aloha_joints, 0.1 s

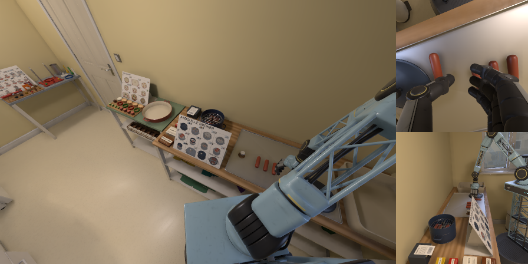R joints 68 37 10 126 -17 19 -76, 323 -433 97, 1 1 -100, 84 54 1, 33, tips 0 -29 176, 30 26 178, 0 27 178, -30 27 178. Torso joints 603. Base. Camera 18 192 933, 66 -9 -74, -13 -99 0
[1.188, 0.639, 0.181, 2.207, -0.301, 0.324, -1.331, 0.22, 0.000, -0.029, 0.176, 0.030, 0.026, 0.178, 0.000, 0.027, 0.178, -0.030, 0.027, 0.178, 0.603, 0.000, 0.000, 0.000]

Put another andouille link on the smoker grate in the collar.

[1.295, 0.661, 0.192, 2.192, -0.375, 0.325, -1.466, 0.22, 0.000, -0.030, 0.176, 0.030, 0.027, 0.178, 0.000, 0.027, 0.178, -0.030, 0.026, 0.178, 0.603, 0.000, 0.000, 0.000]
